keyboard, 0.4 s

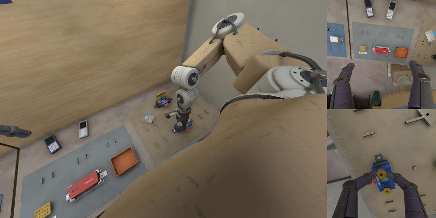R 91 544 284, 0 100 0, -28 0 96, 18, tips 0 -18 145, 0 17 145. L -376 234 49, 0 100 0, 74 0 67, 126, tips 0 75 146, 0 -74 147. Base. Head -42 54. Camera 606, 0 82 58, 100 0 0

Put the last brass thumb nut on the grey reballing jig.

R> f2 x15
